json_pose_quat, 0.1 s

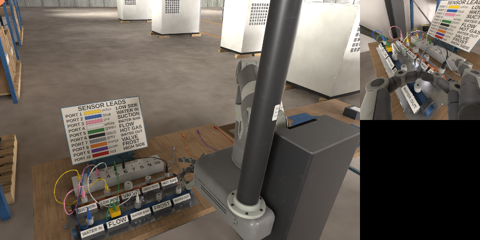R 414 46 138, 62 70 -35, 75 -66 1, 6, tips 0 -18 158, 30 94 177, 0 12 161, -30 93 177. Base. Camera -367 541 898, 76 -47 -45, -51 -86 3
{"arm": {"position": [0.414, 0.046, 0.138], "rotation": [0.231, -0.749, -0.339, -0.521], "gripper": 0.006, "thumb": [0.000, -0.018, 0.158], "index": [0.030, 0.094, 0.177], "middle": [0.000, 0.012, 0.161], "ring": [-0.030, 0.093, 0.177]}, "base": [0.000, 0.000, 0.000]}

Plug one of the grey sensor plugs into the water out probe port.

{"arm": {"position": [0.413, 0.045, 0.127], "rotation": [0.228, -0.753, -0.341, -0.514], "gripper": 0.000, "thumb": [0.000, -0.010, 0.153], "middle": [0.000, 0.000, 0.154]}}
